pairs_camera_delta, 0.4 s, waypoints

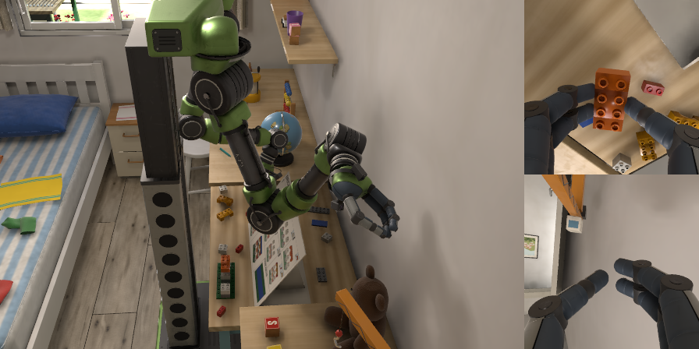R 238 106 905, 48 74 -47, 80 -16 57, 6, tips 0 -12 146, 12 11 147, -12 11 147. L 7 67 1906, -1 79 61, -69 44 -58, 25, tips 0 20 143, 12 -22 146, -12 -23 146. Base. Camera 1305, 2 -80 -61

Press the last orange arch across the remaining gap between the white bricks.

R: position x=+1 y=-1 z=+1 grip=-1 thumb thumb_x=+0 thumb_y=+0 thumb_z=+0 index index_x=+0 index_y=+0 index_z=+0 middle middle_x=+0 middle_y=+0 middle_z=+0 | L: position x=-76 y=+62 z=-124 rotation rx=-0.5 ry=+13.8 rz=+9.7 grip=-15 thumb thumb_x=+0 thumb_y=-24 thumb_z=-11 index index_x=+0 index_y=+21 index_z=-8 middle middle_x=+0 middle_y=+21 middle_z=-8 | base forward=+0 left=+0 turn_left=+0.0
